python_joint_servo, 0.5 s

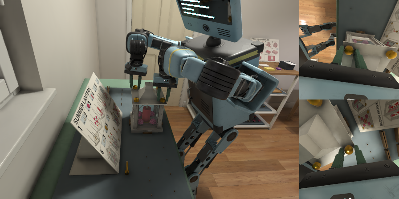R joints 121 25 -90 102 -79 92 -166, 450 -74 1075, 1 0 -100, 89 -46 1, 31. L joints 132 29 -98 123 109 -82 165, 347 78 1075, 0 0 -100, 96 -29 0, 31. Torso joints 462. Base. Camera 668 771 1514, -30 -81 -51, -95 30 8
right.servo_j([2.114, 0.440, -1.575, 1.782, -1.379, 1.611, -2.889])
right.gripper.move(0.031)
left.servo_j([2.312, 0.498, -1.712, 2.146, 1.900, -1.426, 2.877])
left.gripper.move(0.031)
torso.move(0.462)
base.move(0.000, 0.000, 0.000)

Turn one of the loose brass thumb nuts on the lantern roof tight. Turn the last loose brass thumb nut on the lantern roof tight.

right.servo_j([2.152, 0.439, -1.631, 1.782, -1.350, 1.567, -1.982])
right.gripper.move(0.015)
left.servo_j([2.222, 0.502, -1.625, 2.144, 1.856, -1.503, 1.985])
left.gripper.move(0.014)
torso.move(0.463)
